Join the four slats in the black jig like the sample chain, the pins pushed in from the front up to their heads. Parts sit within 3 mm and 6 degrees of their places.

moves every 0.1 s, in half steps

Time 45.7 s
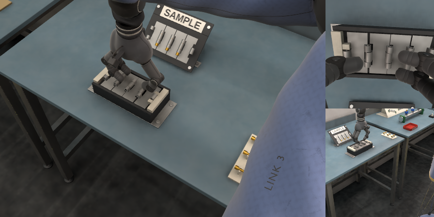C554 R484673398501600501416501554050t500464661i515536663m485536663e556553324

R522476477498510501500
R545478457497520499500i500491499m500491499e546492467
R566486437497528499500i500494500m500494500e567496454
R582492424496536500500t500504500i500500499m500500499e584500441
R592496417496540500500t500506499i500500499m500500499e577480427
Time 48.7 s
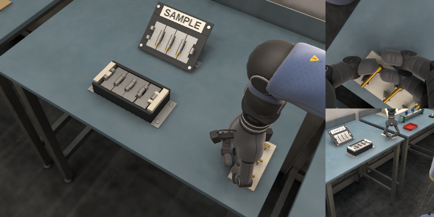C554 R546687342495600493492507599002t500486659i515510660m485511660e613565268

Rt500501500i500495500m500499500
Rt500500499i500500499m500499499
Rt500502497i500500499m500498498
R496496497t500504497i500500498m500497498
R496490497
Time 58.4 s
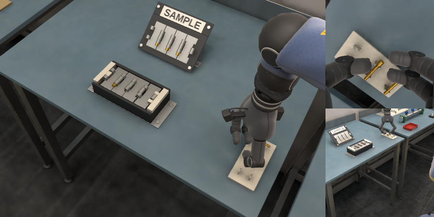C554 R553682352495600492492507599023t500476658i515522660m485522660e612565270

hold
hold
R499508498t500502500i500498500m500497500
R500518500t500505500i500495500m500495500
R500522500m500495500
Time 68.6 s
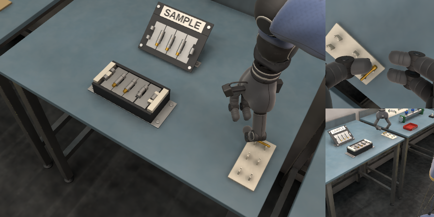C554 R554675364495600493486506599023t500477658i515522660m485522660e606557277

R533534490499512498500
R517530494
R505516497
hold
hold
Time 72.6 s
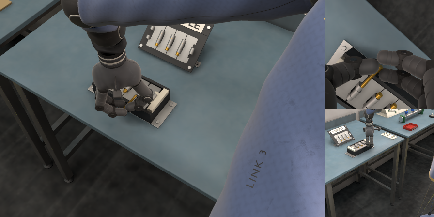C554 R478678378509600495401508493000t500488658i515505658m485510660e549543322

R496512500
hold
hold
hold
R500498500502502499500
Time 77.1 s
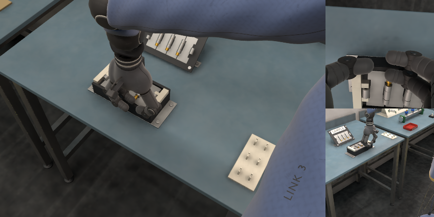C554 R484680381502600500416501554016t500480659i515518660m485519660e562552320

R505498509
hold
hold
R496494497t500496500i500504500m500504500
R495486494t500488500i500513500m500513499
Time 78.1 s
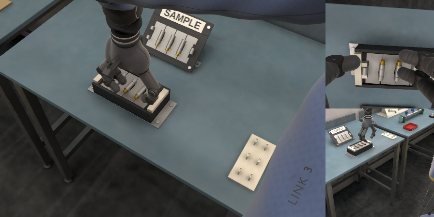C554 R482663386501600500416501554059t500458667i515539668m485540668e559542316

R468410559499502503500t500497502e450468508
R473434552t500500499e458478510
R482458534
R489480514
hold
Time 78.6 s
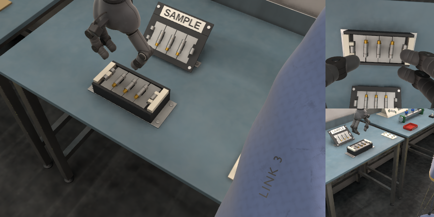C554 R477648397500600499416500554060t500457668i515540669m485541669e549536318

hold
R499498498
hold
hold
hold
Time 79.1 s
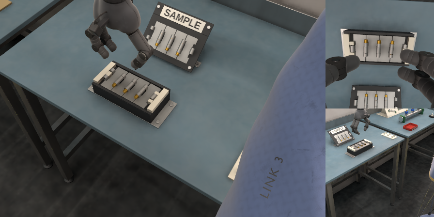C554 R477648397500600500416500554060t500458667i515540669m485541669e550536318

hold
hold
hold
hold
hold
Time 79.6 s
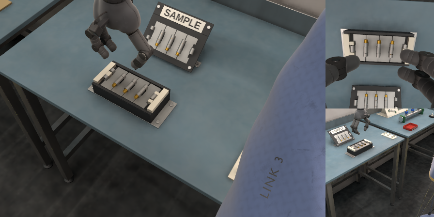C554 R477648397500600500416500554060t500458667i515540669m485541669e550536318

done
